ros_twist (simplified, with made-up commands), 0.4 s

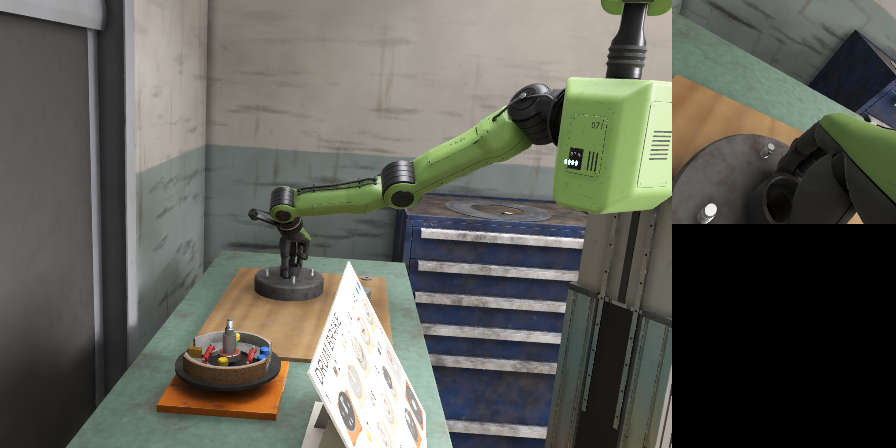R 373 -660 883, 0 0 -100, -76 -65 0, 41, tips 15 9 125, 23 65 125, 6 65 125, -11 43 56. Base. Camera 1132 758 1380, -52 -83 -22, -85 52 6

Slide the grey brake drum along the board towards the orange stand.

twist: {linear: {x: 0.006, y: 0.004, z: 0.000}, angular: {x: 0.00, y: 0.00, z: 0.03}}
gripper: {position: 0.026}
thumb: {thumb_x: 0.000, thumb_y: 0.000, thumb_z: 0.000}
index: {index_x: 0.000, index_y: 0.000, index_z: 0.000}
middle: {middle_x: 0.000, middle_y: 0.000, middle_z: 0.000}
ring: {ring_x: 0.000, ring_y: 0.000, ring_z: 0.000}
cmd_vel: {linear: {x: 0.000, y: 0.000}, angular: {z: 0.000}}
